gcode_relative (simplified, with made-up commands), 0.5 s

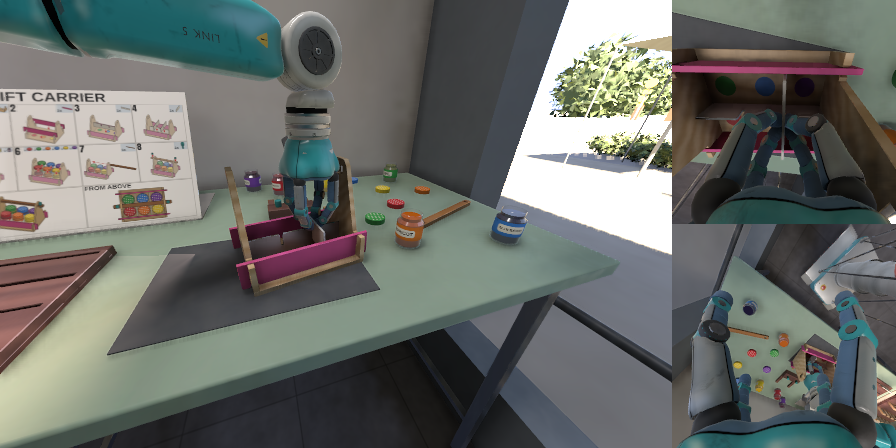R 362 -318 317, 0 0 -100, 0 100 0, 126, tips 0 -73 123, 72 0 123, 0 72 123, -72 0 123. L 491 -18 40, 0 1 -100, 91 -41 0, 1, tips 0 6 122, 8 0 122, 0 -8 122, -7 0 122. Base. Head -8 27. Camera 167 -12 200, 88 -12 -45, -14 -99 0

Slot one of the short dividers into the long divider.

T2 G91 G1 X0.8 Y-1.0 Z8.0 A0.0 B-0.1 C-0.2 S13.6
T2 M100 (thumb) 0.0 23.8 10.9
T2 M100 (index) 29.4 0.0 15.7
T2 M100 (middle) 0.0 -28.4 15.7
T2 M100 (ring) -29.9 0.0 16.8
